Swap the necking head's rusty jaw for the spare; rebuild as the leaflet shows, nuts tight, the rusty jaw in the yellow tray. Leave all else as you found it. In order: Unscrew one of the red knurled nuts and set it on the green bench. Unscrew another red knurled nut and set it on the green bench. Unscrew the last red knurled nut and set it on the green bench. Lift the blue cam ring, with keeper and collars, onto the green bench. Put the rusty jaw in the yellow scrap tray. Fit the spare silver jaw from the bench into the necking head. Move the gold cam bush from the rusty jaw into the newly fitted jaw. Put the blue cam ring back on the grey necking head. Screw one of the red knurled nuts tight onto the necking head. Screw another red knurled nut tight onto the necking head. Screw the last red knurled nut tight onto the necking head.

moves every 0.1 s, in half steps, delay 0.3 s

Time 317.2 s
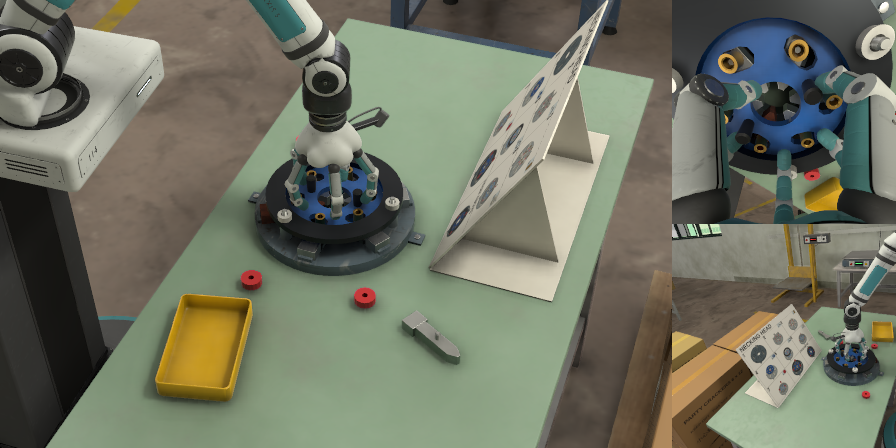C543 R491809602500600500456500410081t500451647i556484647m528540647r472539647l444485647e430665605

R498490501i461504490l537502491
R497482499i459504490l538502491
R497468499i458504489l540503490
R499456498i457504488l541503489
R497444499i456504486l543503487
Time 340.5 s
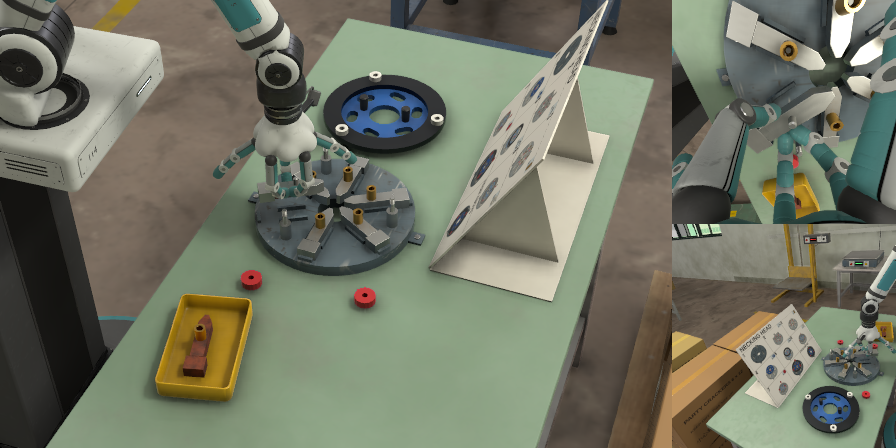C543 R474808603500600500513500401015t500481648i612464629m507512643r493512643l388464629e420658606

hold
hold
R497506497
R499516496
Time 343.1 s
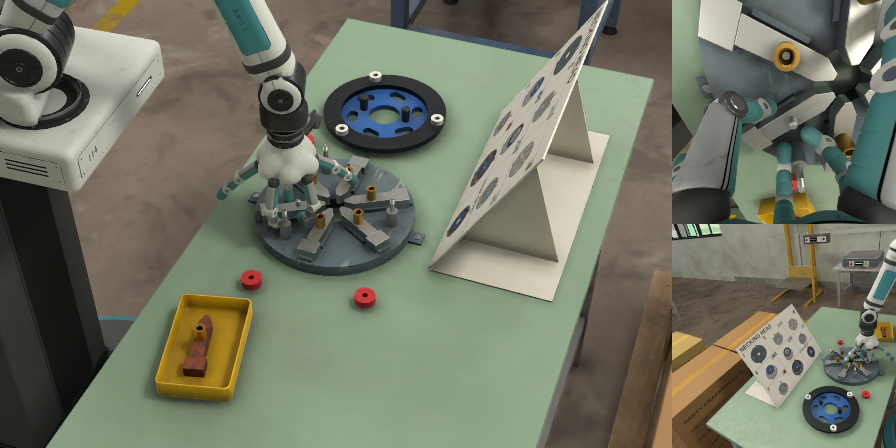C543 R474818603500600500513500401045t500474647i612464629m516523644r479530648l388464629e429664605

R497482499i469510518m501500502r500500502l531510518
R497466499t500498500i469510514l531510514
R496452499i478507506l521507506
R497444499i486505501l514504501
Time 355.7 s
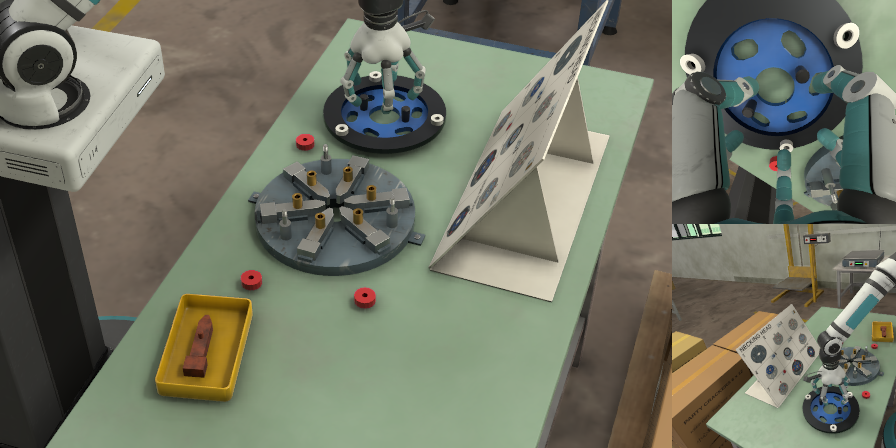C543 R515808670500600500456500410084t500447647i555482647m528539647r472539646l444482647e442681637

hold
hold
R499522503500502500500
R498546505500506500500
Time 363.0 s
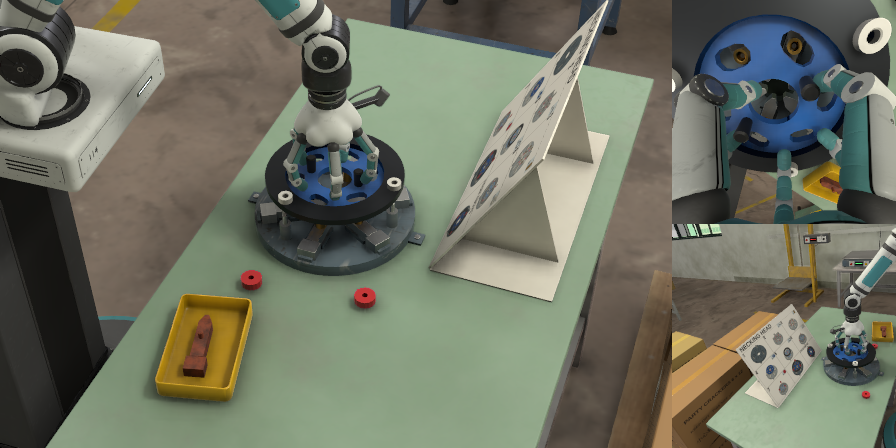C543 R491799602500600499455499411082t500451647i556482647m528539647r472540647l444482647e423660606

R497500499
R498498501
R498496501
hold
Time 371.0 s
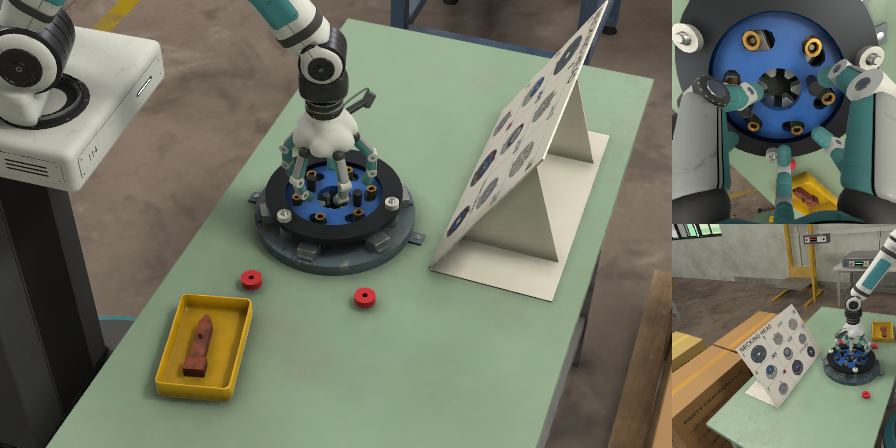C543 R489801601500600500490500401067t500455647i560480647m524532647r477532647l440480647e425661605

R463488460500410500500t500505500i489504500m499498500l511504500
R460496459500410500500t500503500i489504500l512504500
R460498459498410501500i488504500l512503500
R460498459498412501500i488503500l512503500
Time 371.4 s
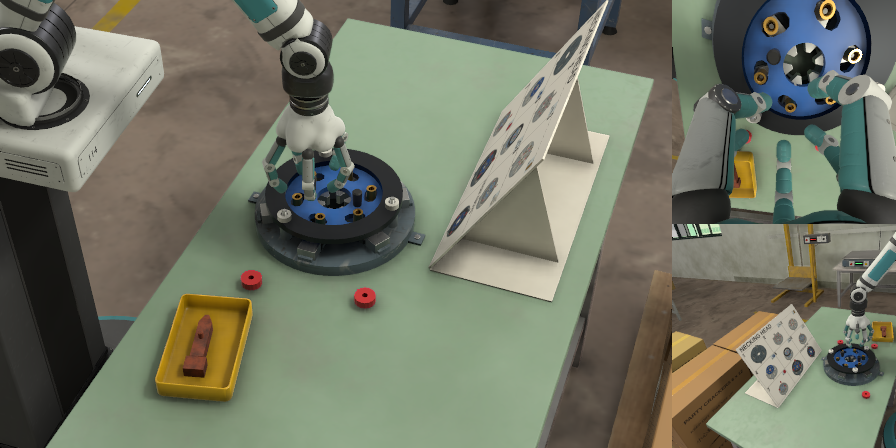C543 R483795594500600500558500418049t500466647i547485647m519526647r481526647l453485647e417657603

R460498459500412500500t500502499i498500499m498498499r502498499l502500499
R461498461500410500500t500501500i499500500m500500499r501500500l501500500
R461500461498412501500i498501500m500501500r500501500l502501500
R463500460498414501500i496502500m501501500l504502500
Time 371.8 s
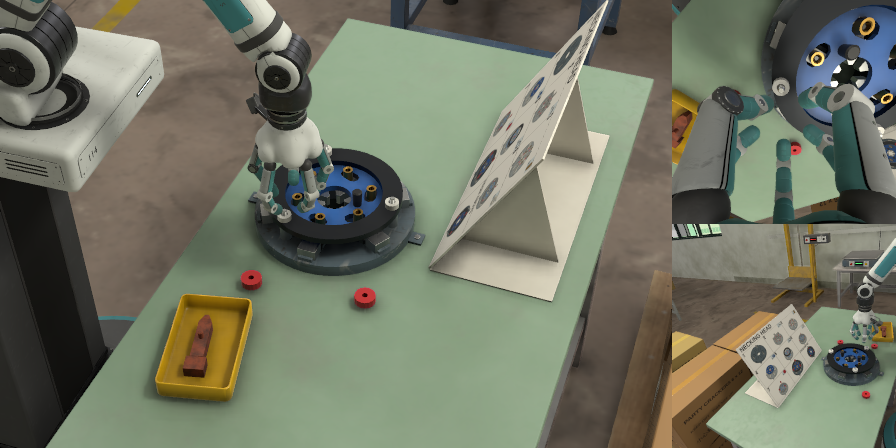C543 R475795585500600500596500473046t500469647i534489647m518525647r482524647l466489647e412655600

R464506462500414500500i495502500l505502500
R464512464500414500500
R467522467498414501500
R471530470498412501500
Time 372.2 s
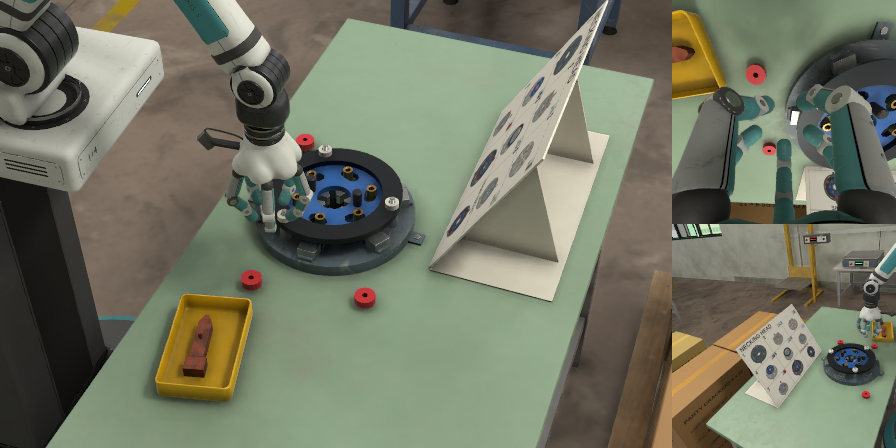C543 R468795577500600500595500531045t500470647i533489647m518525646r482525647l468489647e407653598

R477538476500408500500
R484542484500404500500
R490542491499402498500
R494536496499402498500
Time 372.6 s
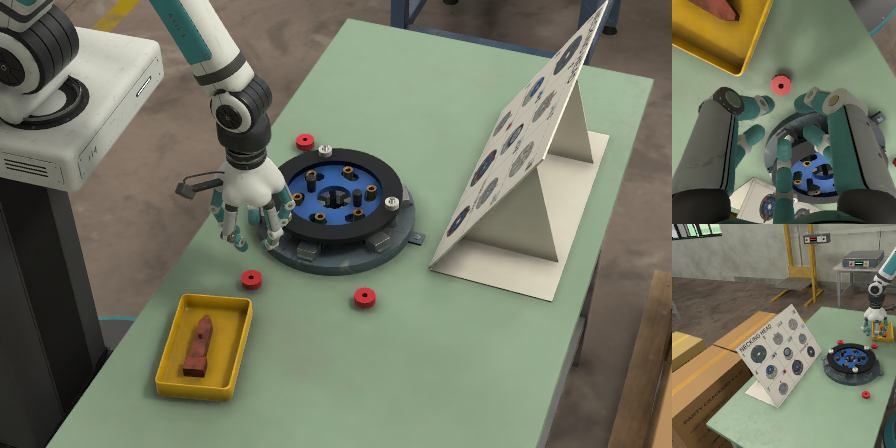C543 R460801569500600500548500588045t500470647i530491647m518525646r482525647l471491647e408654594

R497530499498402501500
R498524501498402501500
R498516501499424498500
R497506499499464498500
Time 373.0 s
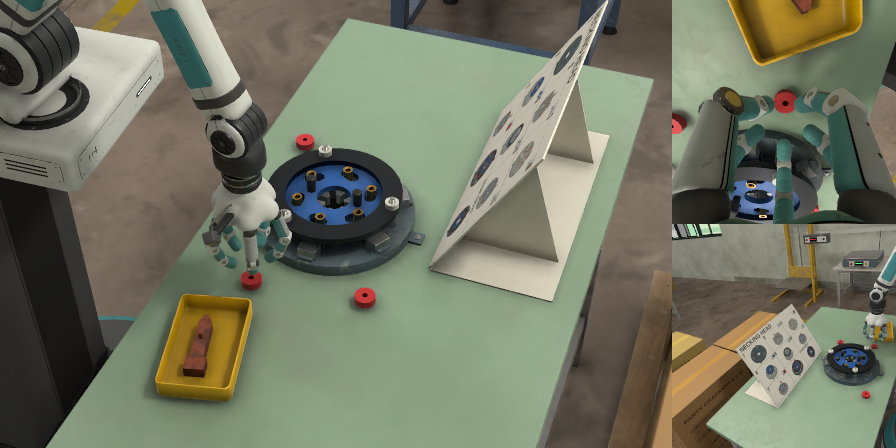C543 R459810568500600501484499599045t500470647i530491647m518525646r482525647l471491647e415658589

R497498499500492500500
hold
hold
R496522501
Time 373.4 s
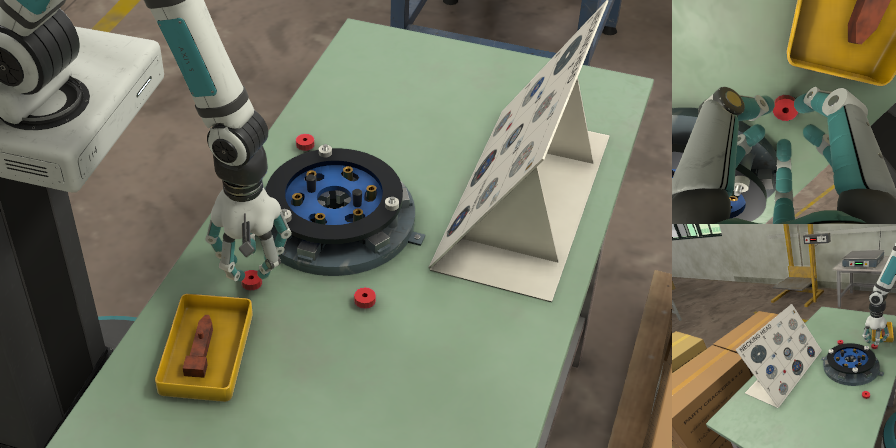C543 R459814567500600500436500576045t500470647i530491647m518525646r482525647l471491647e418660588

R494544502
R496548499
R497540499
R496522499
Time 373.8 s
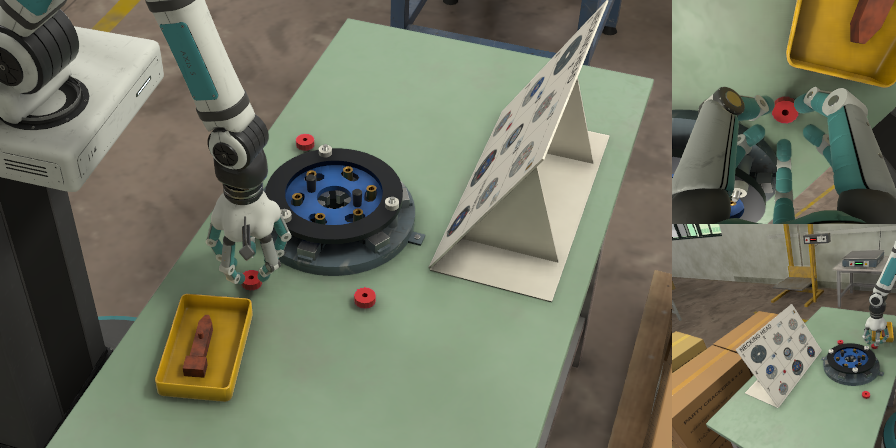C543 R458817568500600500436500577045t500470647i530491647m518525646r482525647l471491647e420661587

hold
R498498501
hold
hold
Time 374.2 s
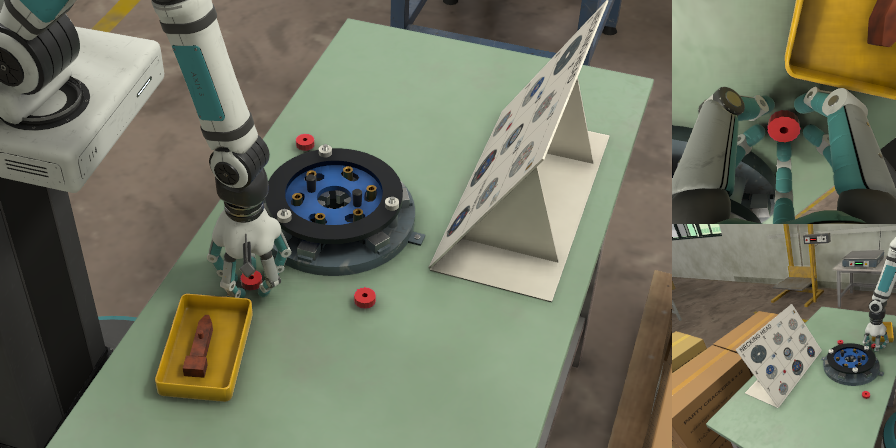C543 R458824568500600500436500577045t500470647i530491647m518525646r482525647l471491647e427666584

hold
R497498499500502500500t500503500i497501500m498498500r502497500l503501500
Rt500505500i493502500m496495500r504494500l507502500
R499498498500502500500t500505500m494492500r503496500l505501500
R500498500500504500500t500505500m498496500r503496500l505502500
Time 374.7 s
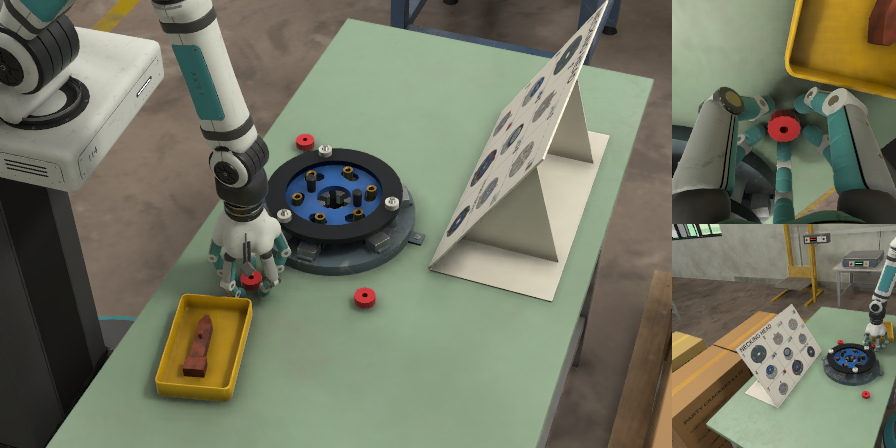C543 R458824568500600500436500577045t500470647i530491647m518525646r482525647l471491647e427666584

Rt500505500i495502500m497496500r503496500l505502500
R498494501t500503499i496501498m498498498r503496498l504502498
R497476499499494498500t500505497i492502496m495494496r505493496l508502496
R497452499499488498500t500506496i490503494m494491494r506491494l510503494
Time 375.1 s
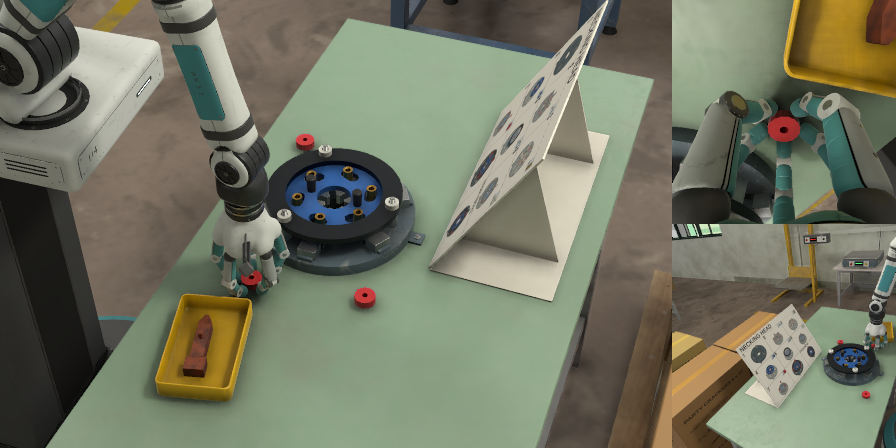C543 R458824568500600500438500578033t500475647i523492647m514519646r485521647l476492647e427666584

R496430501500482500500m495492496
R499418504501476502500i491503496r505493496l509503496
R510414516502476499500
R520420533502476499500
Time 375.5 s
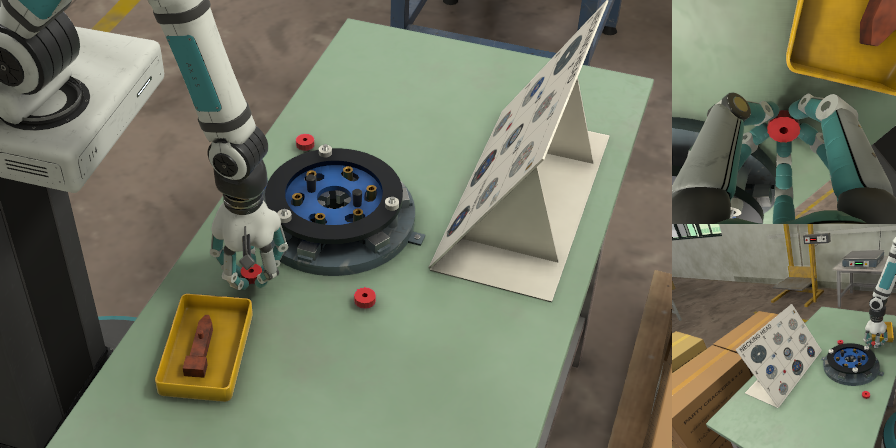C543 R458819568501600499435501576029t500478646i521493646m513518645r487518646l478493646e422662586

R532444555501476502500
R541470570501476502500
R544488572500476500500
R539500563502476499500
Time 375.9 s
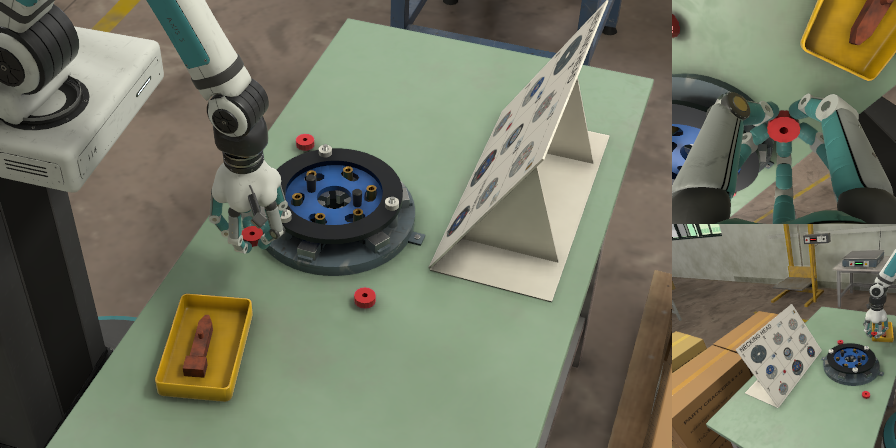C543 R460803570501600500424501564028t500478646i522493646m513518645r487518646l479493646e408654595

R526514544502476499500
R514524523502478499500
R503516508502486499500
R500504500
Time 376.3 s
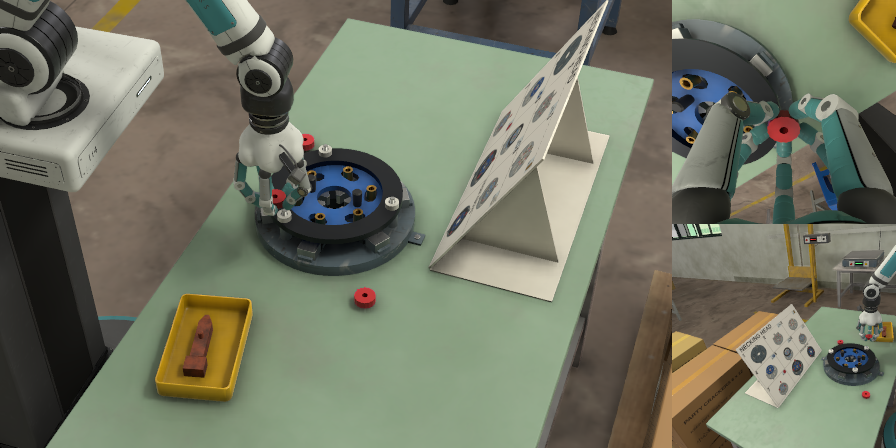C543 R469797585500600499413500549028t500478646i521493646m513518646r487518646l479493646e409654601

R497498499
hold
R497500499
R497512499
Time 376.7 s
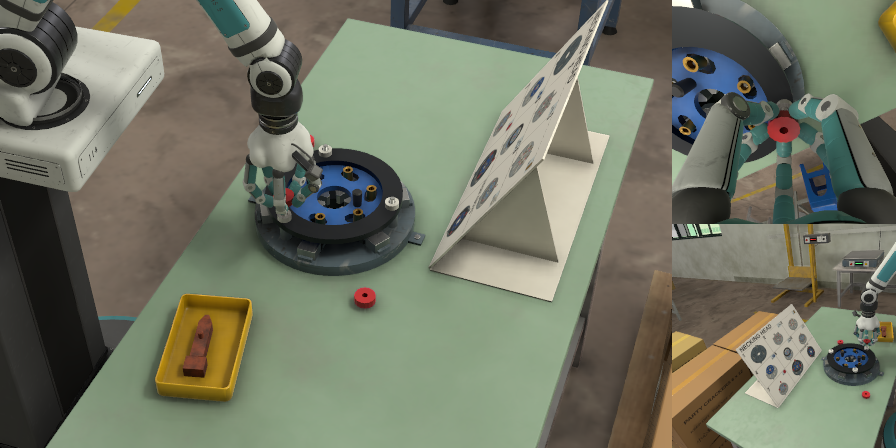C543 R472800590500600500407500536028t500478646i521493646m513518646r487518646l479493646e413655601

R497522499
R497520499
R497514499499508498500
R497508499499544498500
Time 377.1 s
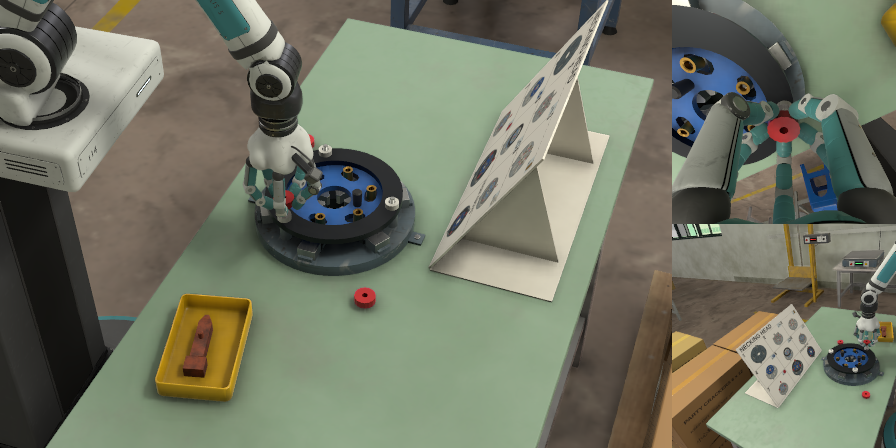C543 R472803590500600500407500537028t500478646i521493646m513518646r487518646l479493646e414656601

R497502499500582500500
R497500499500600500500
R497500499500604500500
R497500499500604500500
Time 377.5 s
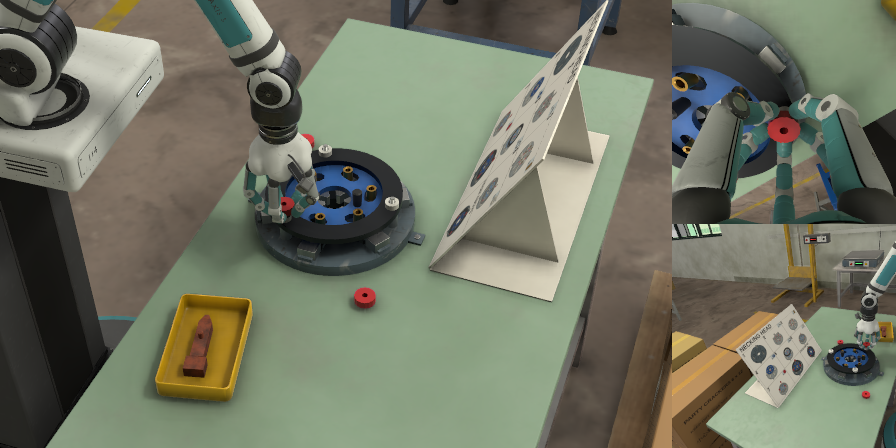C543 R472805590500600500418500557028t500478645i521493646m513517646r487518646l479493646e417657600

R497500499502602499500r503492496
R497500499502602499500
R497500499500604500500
R497500499500604500500
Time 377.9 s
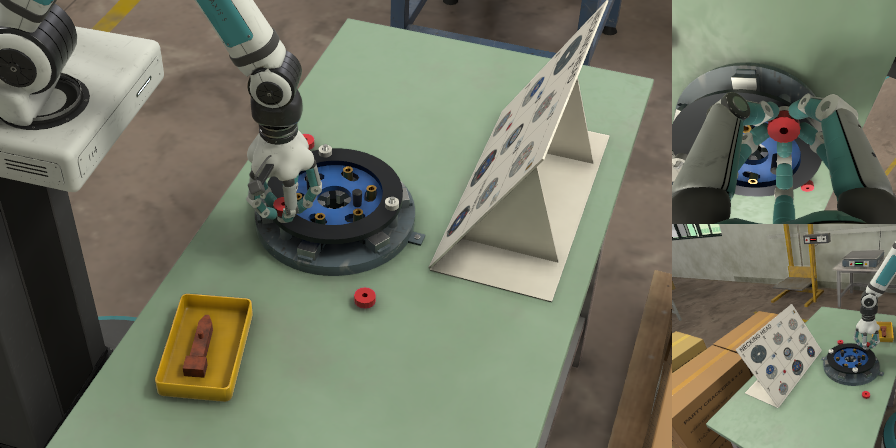C543 R472805590500600500482500598028t500478645i521493646m513517646r487518646l479493646e417657601

R497500499500604500500
R497500499500604500500
R497500499500604500500
R497500499502604499500
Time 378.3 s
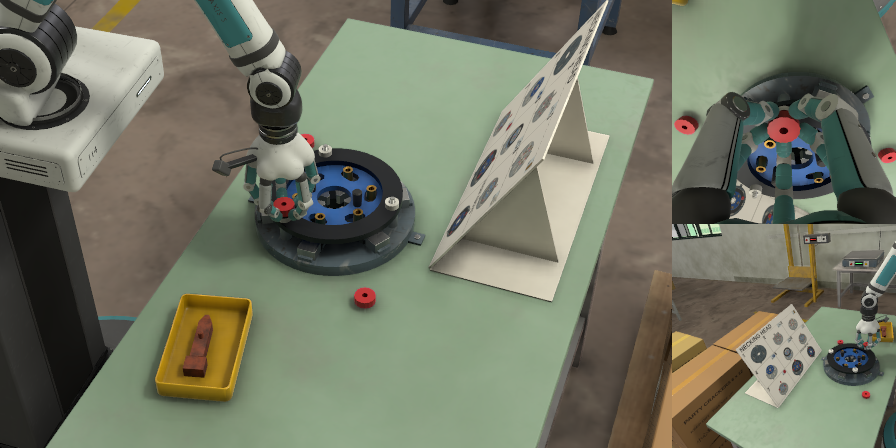C543 R472805590500600500557500582029t500478645i521493646m513518646r487518646l479493646e417657600

R497500499502604499500
R497500499500604500500
R497500499500602500500
R497500499500602500500
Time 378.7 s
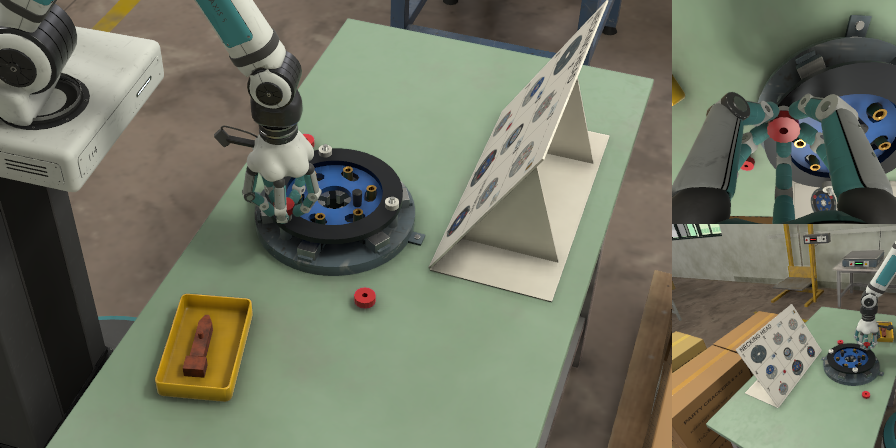C543 R472805590500600500599500517028t500478645i521493646m513518646r487518646l479493646e417657600

R497500499500604500500
R497500499502604499500
R497500499502604499500
R497500499500604500500
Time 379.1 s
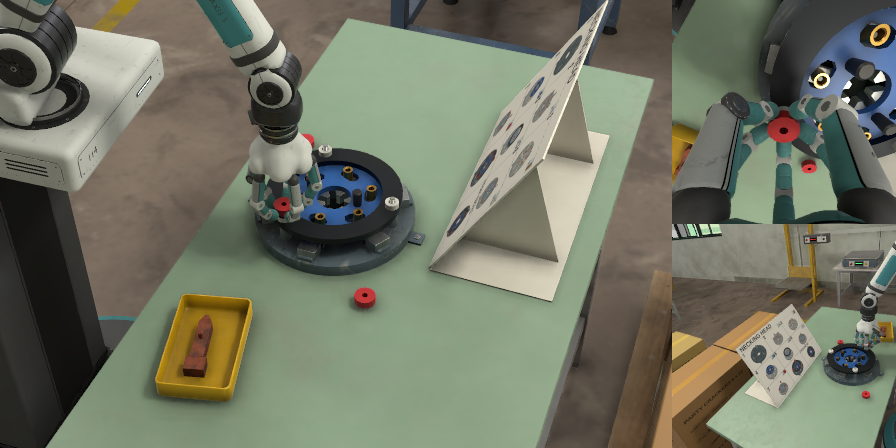C543 R472805590500600500587500451028t500478645i521493646m513518646r487518646l479493646e418657601

R497500499500604500500
R497500499500604500500
R497500499500602500500
R497502499500602500500
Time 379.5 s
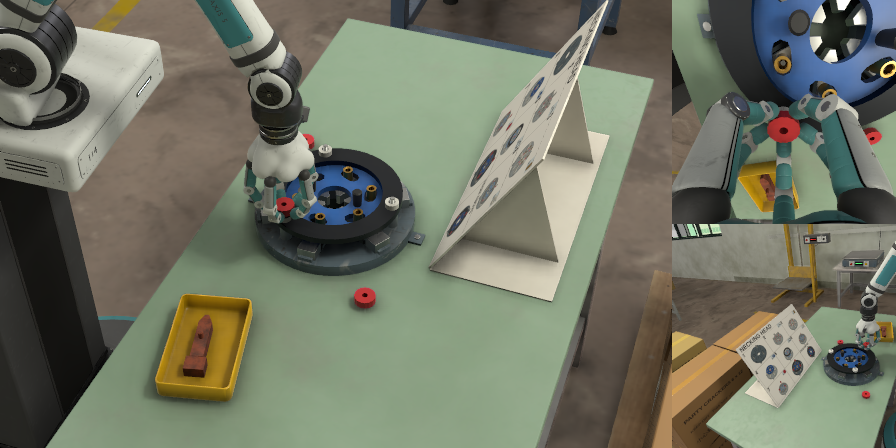C543 R472805590500600500526500404028t500478645i521493646m513518646r487518646l479493646e418657600

R497500499500604500500
R497500499500604500500
R497502499500604500500t500505498i490503495r504493497
R497500499500604500500
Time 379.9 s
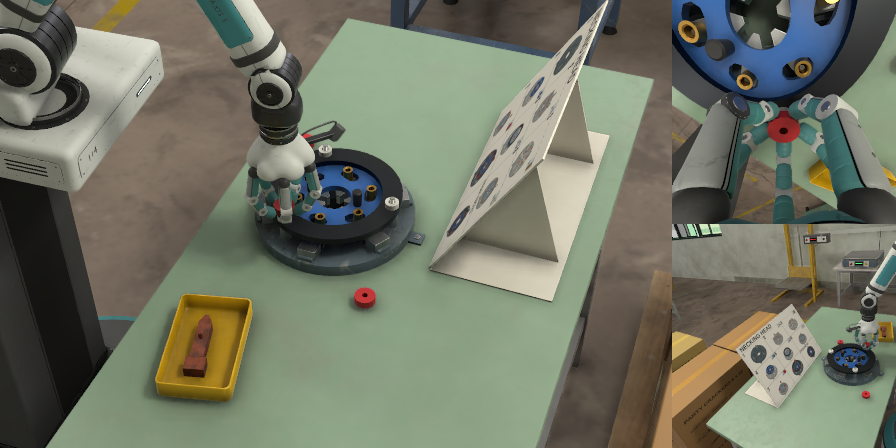C543 R472806590500600500442500418028t500478645i521493646m513517645r487518646l479493646e418657600

R497500499500596500500
R497502499500558500500
R498500501499520498500
hold
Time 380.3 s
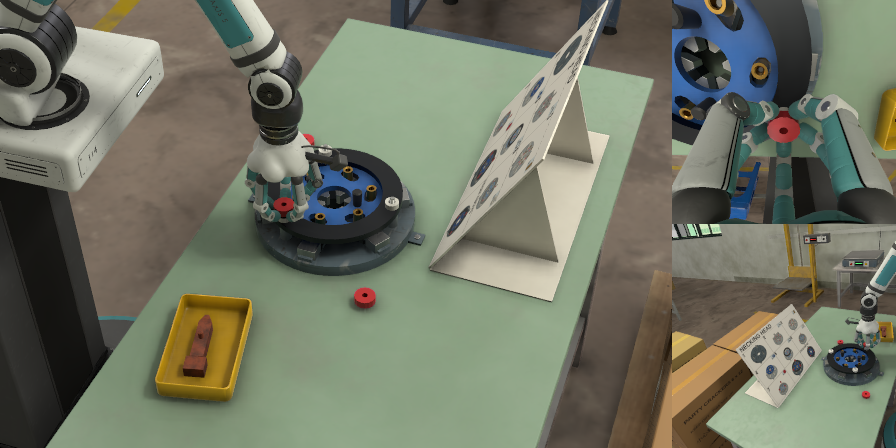C543 R472806590500600500403500474029t500478646i521493646m513518645r487518646l479493646e418657600

hold
R497500499500496500500t500504499i493502497m496494497r503495498l507503497
R497500499500494500500t500501499i497501499m499498499r501498499l502501499
R497500499500494500500t500499500i501500500m501500500r500501500l499500500
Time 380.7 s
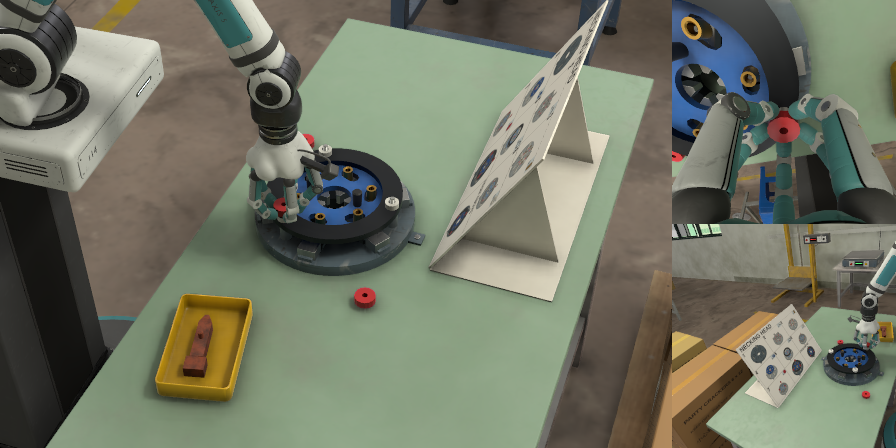C543 R472806590501600500400501501029t500478646i521493646m513518646r487518646l479493646e418657601

R497502499500494500500m501501500
R497502499500492500500t500499500i501500500r500501500l499500500
R497500499500486500500t500499500i501499500m501501500r499501500
R497498499500452500500t500498500i502499500m501501500r499502500l498499500
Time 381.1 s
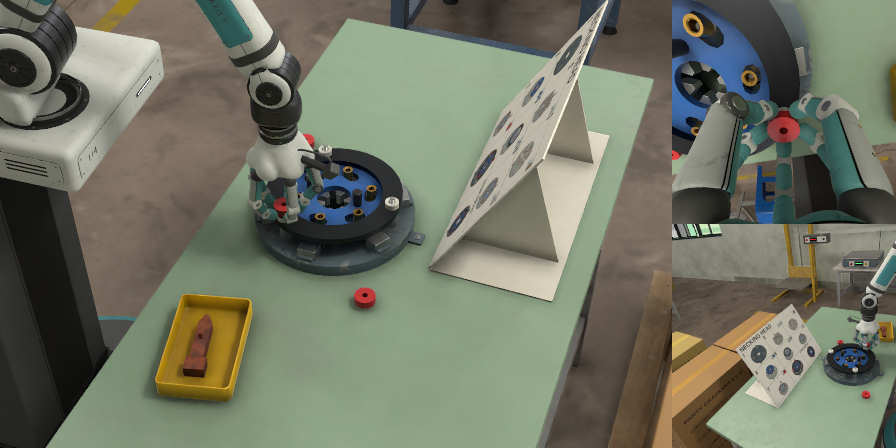C543 R472806590500600500400500498031t500476646i522493646m514518646r486519646l478492646e418657601

R497498499500414500500m501501500
R497498499500398500500r499501500
R497498499500396500500t500499500i501500500m501501500r499501500l498500500
R497498499500398500500t500499500i501500500m501502500
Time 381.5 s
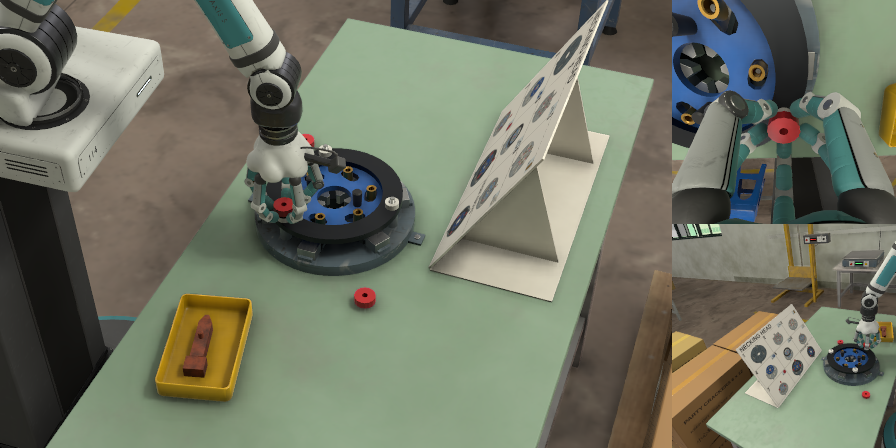C543 R472806590500600500404500471034t500475646i524492646m515520646r485520646l476492646e418657600

R497498499500398500500t500498500i502500500r499501500
R497498499500396500500t500499501m501502501
R497498499500396500500
R497498499500396500500
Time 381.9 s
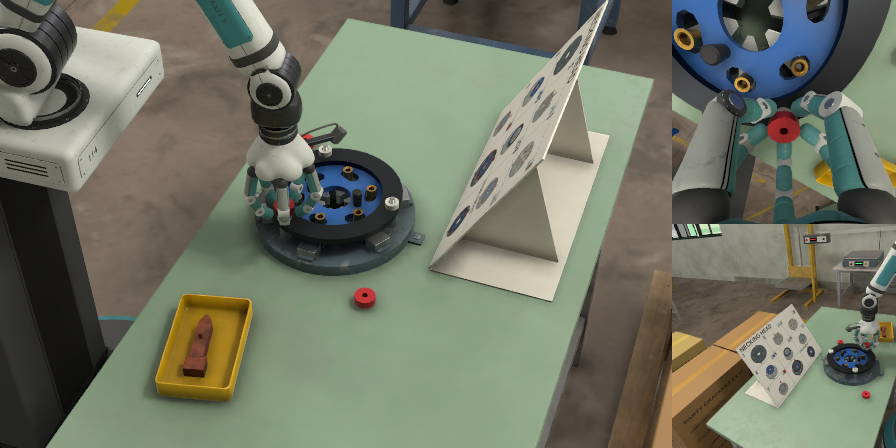C543 R472806590500600500445500416036t500474646i525492646m515521646r485522646l474492646e418657600

R497498499500398500500
R497498499500398500500i500500501
R497498499500396500500
R497498499500396500500
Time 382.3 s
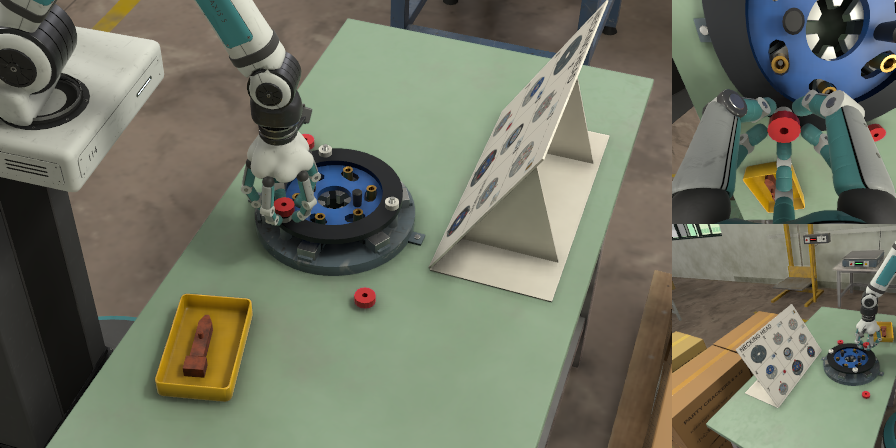C543 R472806590500600500531500405039t500473647i526492646m516523647r484522646l474492646e418657600

R497498499500398500500
R498498501500398500500
R498498501500396500500
R497498499500396500500
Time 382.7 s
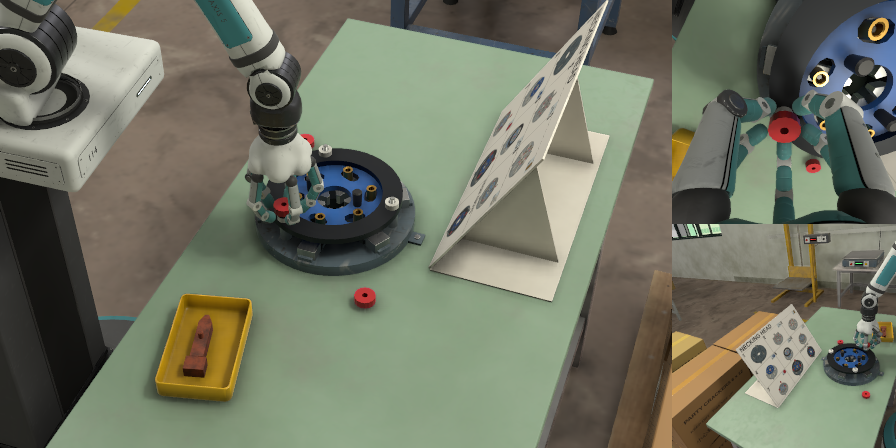C543 R472806590500600500590500455039t500473647i527492647m516523647r484522646l474492646e418657600

R499498498500396500500
R499498498500396500500
R497498499500398500500
R497498499499398498500
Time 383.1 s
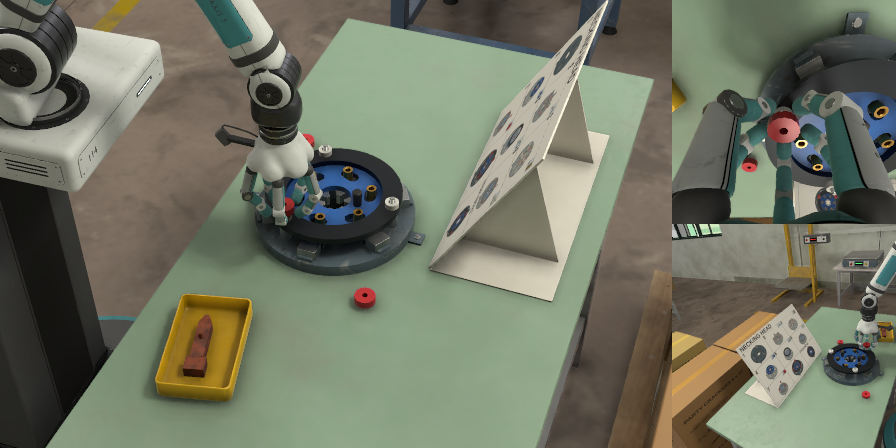C543 R472806590500600500595500533039t500473647i527492647m516523647r484522646l474492646e418657600

R497498499499396498500
R497498499500396500500
R497496499500396500500
R497498499500398500500
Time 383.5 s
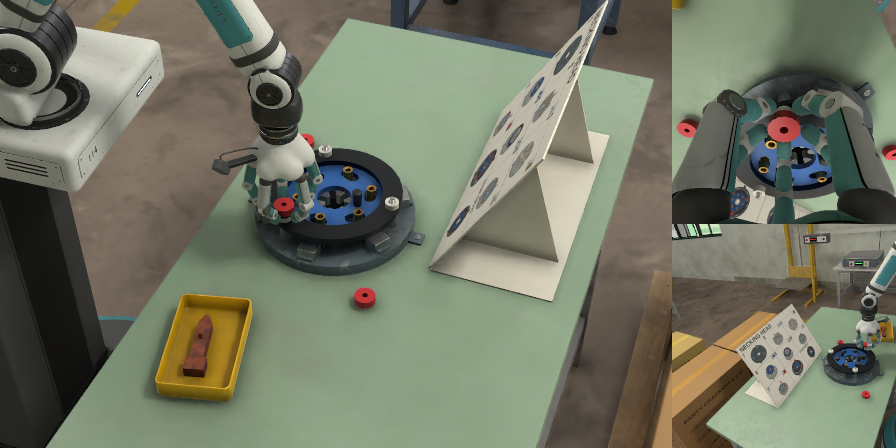C543 R472806590500600500552500586039t500473647i527492647m516523647r484522646l474492646e418657600

R497498499500398500500
R497498499499396498500
R497498499499396498500
R497498499500398500500
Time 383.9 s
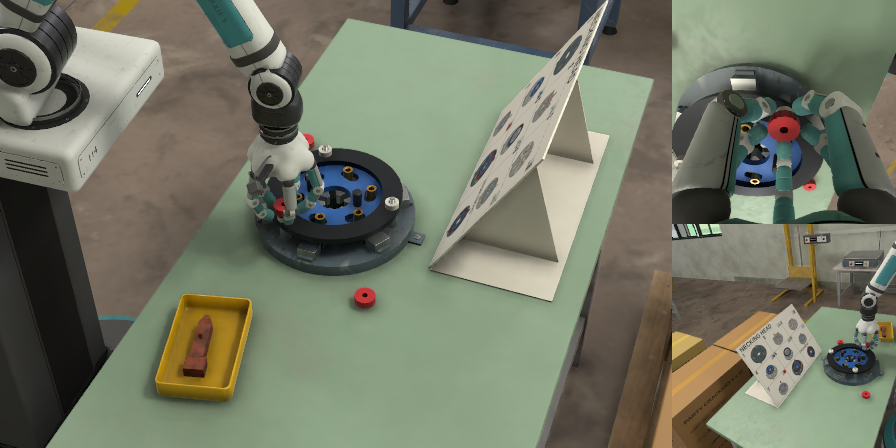C543 R472805590500600500475500597039t500473647i527492647m516523647r484522646l474492646e418657600

R497498499500424500500
R497498499500466500500
hold
hold
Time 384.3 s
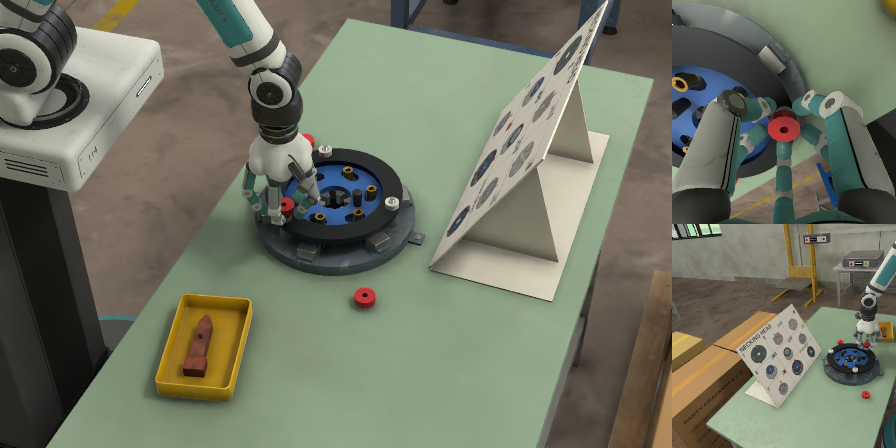C543 R472805590500600500413500550039t500473647i527492647m516523647r484522646l474492646e417657600

Rt500503500i497501500m499498500r501499501l501500501
R497498499500510500500t500506500i494501500m497495500r503496501l505501501
R497498499500546500500m495493500r505493500l508503500
R497498499499584498500t500506500i494502500m497496500r503495500l506502500
R497498499499600498500t500500499i499501499m499499499r501499499
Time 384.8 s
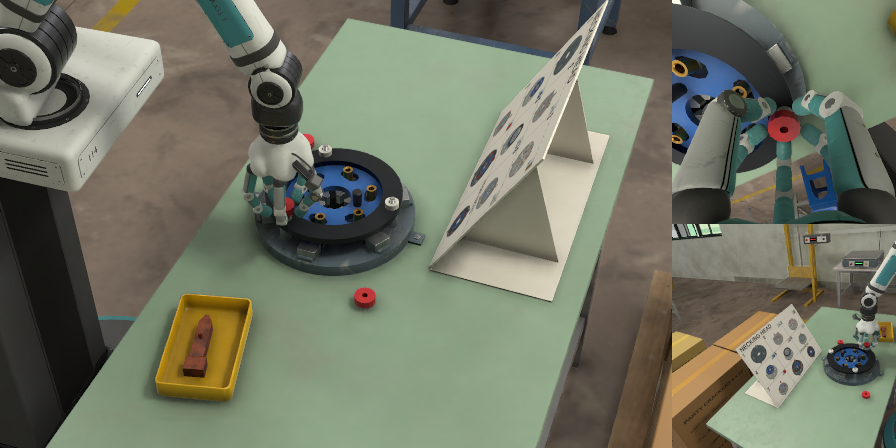C543 R472805590500600500407500537039t500473647i526492647m516522647r484522646l474492646e417657601

R497500499502602499500t500507496i490504495m494493495r506492495l509503495
R497500499502602499500t500513493i482506490m489485490r511485490l517506490
R497498499500602500500t500517491i476508486m486481486r514480486l523508485
R497498499500602500500i477508486m486481487l522507486
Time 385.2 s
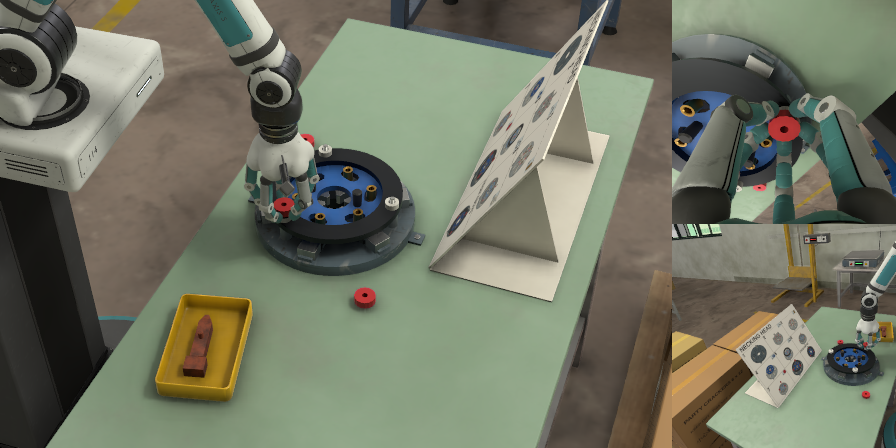C543 R472805590500600500439501579030t500477648i522492648m514519648r486519648l478493648e417657601

R497498499500602500500
R497496499500602500500l521507487
R498496501500602500500
R498498501502602499500
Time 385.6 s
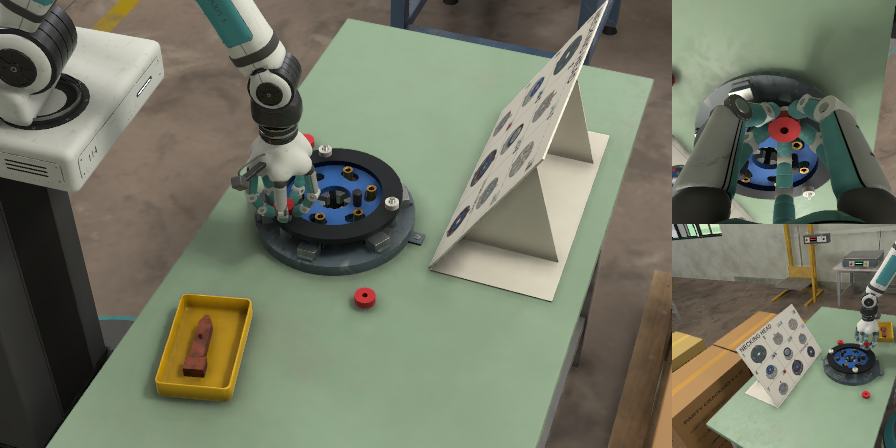C543 R472806590500600500513500599027t500479646i521492647m513518646r488518646l480493646e417657600

R497498499502602499500
R497496499500604500500
R497496499500604500500
R497498499500602500500
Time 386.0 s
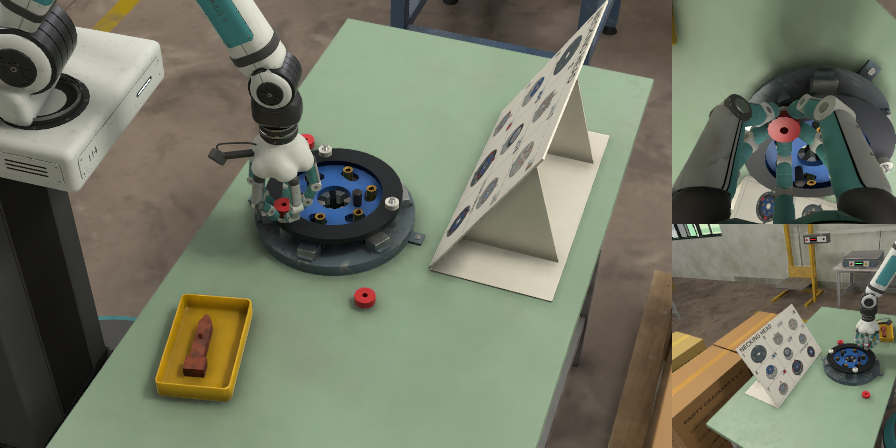C543 R472806590500600500573500569027t500479646i520492646m513518646r488518646l480493646e418657600

R497498499500602500500
R497496499500602500500
R497496499499602498500
R497498499499602498500i479509487m488481488r512480487l521508487
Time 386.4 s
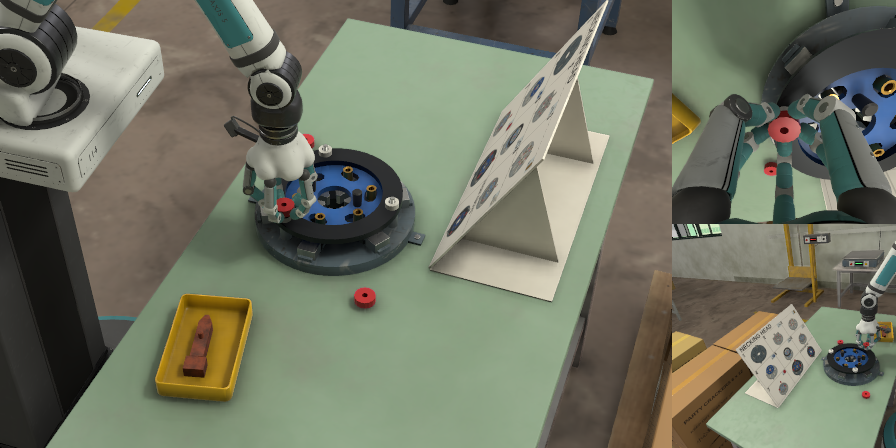C543 R472806590500600500599500487027t500479646i520493646m513518646r488518646l480493646e418657600

R497498499502602499500
R499496498502602499500
R499498498500602500500
R497498499500602500500
